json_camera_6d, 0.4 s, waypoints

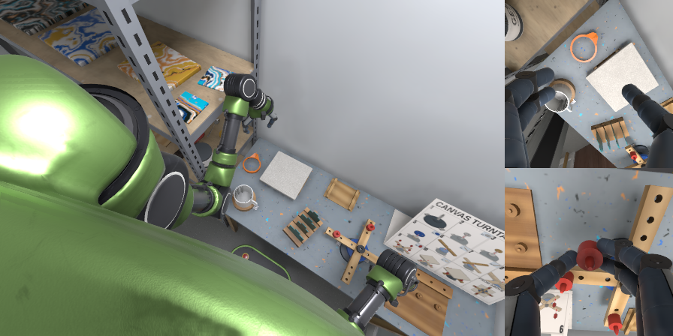R 467 404 756, 1 46 89, -92 -35 19, 19, tips 0 -20 145, 12 17 147, -12 17 147. L 24 -164 810, -5 38 92, 98 -18 12, 74, tips 0 46 145, 12 -45 147, -12 -45 147. Base. Camera 979, 0 -46 -89
{"right": {"position": [0.467, 0.404, 0.756], "rotation": [-0.393, 0.819, -0.417, -0.919, -0.346, 0.187], "gripper": 0.019, "thumb": [0.000, -0.020, 0.145], "index": [0.012, 0.017, 0.147], "middle": [-0.012, 0.017, 0.147]}, "left": {"position": [0.024, -0.164, 0.810], "rotation": [-0.215, -0.908, 0.360, 0.976, -0.182, 0.123], "gripper": 0.074, "thumb": [0.000, 0.046, 0.145], "index": [0.012, -0.045, 0.147], "middle": [-0.012, -0.045, 0.147]}, "base": [0.000, 0.000, 0.000]}

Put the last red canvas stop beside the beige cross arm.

{"right": {"position": [0.386, 0.397, 0.767], "rotation": [-0.386, 0.819, -0.426, -0.923, -0.344, 0.173], "gripper": 0.005, "thumb": [0.000, -0.011, 0.142], "index": [0.012, 0.009, 0.144], "middle": [-0.012, 0.010, 0.144]}, "left": {"position": [0.024, -0.163, 0.810], "rotation": [-0.215, -0.913, 0.348, 0.976, -0.185, 0.119], "gripper": 0.074, "thumb": [0.000, 0.046, 0.146], "index": [0.012, -0.045, 0.147], "middle": [-0.012, -0.045, 0.147]}, "base": [0.000, 0.000, 0.001]}
